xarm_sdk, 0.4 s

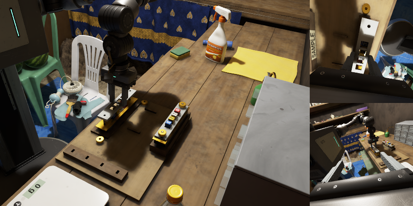R 363 -262 332, -4 98 -20, 100 3 -2, 110. L 474 215 88, 2 -8 -100, -97 -23 0, 40. Camera 1031 -273 655, -49 62 -61, 76 65 5
right.set_servo_cartesian([363.4, -262.1, 331.8, -175.5, -78.7, 87.6])
right.set_gripper_position(850)
left.set_servo_cartesian([474.4, 214.6, 88.1, -179.8, -4.9, -76.6])
left.set_gripper_position(305)

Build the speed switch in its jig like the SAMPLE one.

right.set_servo_cartesian([364.0, -262.1, 331.5, -175.4, -78.6, 87.4])
left.set_servo_cartesian([470.9, 213.5, 84.2, -180.0, -5.0, -76.6])
left.set_gripper_position(230)
